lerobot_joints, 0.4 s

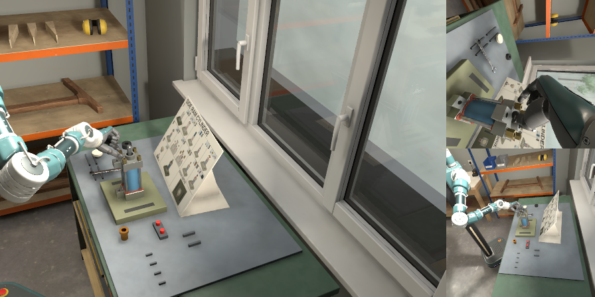R joints -50 52 22 127 19 -29 -19, 378 -384 999, 46 -51 -73, 74 67 0, 11, tips 15 28 124, 15 65 125, 7 44 74, -10 40 66, -21 40 59. Torso joints 869. Base. Camera -697 -1204 1920, 77 31 -56, 40 -91 6
{"j1.pos": -50.4, "j2.pos": 52.3, "j3.pos": 21.5, "j4.pos": 127.0, "j5.pos": 19.1, "j6.pos": -29.4, "j7.pos": -19.3, "grip.pos": 11, "thumb_x.pos": 14.7, "thumb_y.pos": 28.4, "thumb_z.pos": 124.2, "index_x.pos": 15.0, "index_y.pos": 65.1, "index_z.pos": 125.3, "middle_x.pos": 6.5, "middle_y.pos": 43.8, "middle_z.pos": 74.2, "ring_x.pos": -9.6, "ring_y.pos": 40.4, "ring_z.pos": 66.2, "little_x.pos": -20.9, "little_y.pos": 39.5, "little_z.pos": 59.2, "t1.pos": 868.8, "forward.pos": 0.0, "left.pos": 0.0, "turn_left.pos": 0.0}

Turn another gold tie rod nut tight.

{"j1.pos": -50.2, "j2.pos": 52.7, "j3.pos": 21.6, "j4.pos": 127.0, "j5.pos": 19.4, "j6.pos": -29.6, "j7.pos": -19.1, "grip.pos": 12, "thumb_x.pos": 14.8, "thumb_y.pos": 27.8, "thumb_z.pos": 124.3, "index_x.pos": 14.8, "index_y.pos": 64.8, "index_z.pos": 125.2, "middle_x.pos": 6.5, "middle_y.pos": 43.9, "middle_z.pos": 74.3, "ring_x.pos": -9.6, "ring_y.pos": 40.4, "ring_z.pos": 66.2, "little_x.pos": -21.4, "little_y.pos": 39.5, "little_z.pos": 58.6, "t1.pos": 868.8, "forward.pos": -0.1, "left.pos": -0.1, "turn_left.pos": 0.0}
